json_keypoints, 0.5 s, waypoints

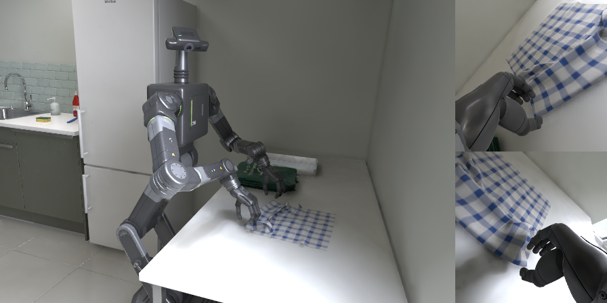R 350 -140 850, 0 0 -100, 100 0 0, 37, tips 15 21 124, 21 73 125, 4 73 125, -13 74 122, -27 76 109. L 396 147 850, 0 0 -100, -97 25 0, 37, tips 15 -21 124, 21 -73 125, 4 -73 126, -13 -73 122, -28 -75 109. Base. Camera 629 -1311 1450, -29 92 -26, 95 31 4
{"right": {"points": [350.5, -140.1, 970.1, 321.8, -139.9, 850.2, 378.9, -139.9, 850.1], "thumb": [14.6, 20.5, 124.5], "index": [20.6, 72.6, 125.4], "middle": [3.8, 72.7, 125.1], "ring": [-12.6, 73.8, 121.7], "little": [-27.5, 75.9, 109.2]}, "left": {"points": [396.8, 146.7, 970.3, 368.9, 154.1, 850.4, 424.1, 139.7, 850.2], "thumb": [15.1, -20.8, 124.2], "index": [21.1, -72.8, 125.2], "middle": [4.3, -72.8, 125.6], "ring": [-12.7, -73.4, 121.9], "little": [-27.6, -75.4, 109.4]}, "base": [0.0, 0.0, 0.000]}

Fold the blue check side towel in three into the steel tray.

{"right": {"points": [347.7, -140.2, 956.3, 325.7, -140.4, 835.8, 374.6, -139.0, 836.8], "thumb": [14.9, 27.8, 124.3], "index": [20.6, 68.7, 125.4], "middle": [3.8, 70.2, 125.1], "ring": [-12.6, 70.8, 121.7], "little": [-27.5, 72.9, 109.2]}, "left": {"points": [393.1, 149.1, 956.7, 372.5, 154.3, 836.1, 419.8, 141.9, 837.4], "thumb": [15.2, -23.7, 124.2], "index": [20.1, -71.6, 125.2], "middle": [4.3, -69.8, 125.6], "ring": [-12.7, -70.4, 121.9], "little": [-27.6, -72.4, 109.4]}, "base": [0.0, -0.1, 0.000]}
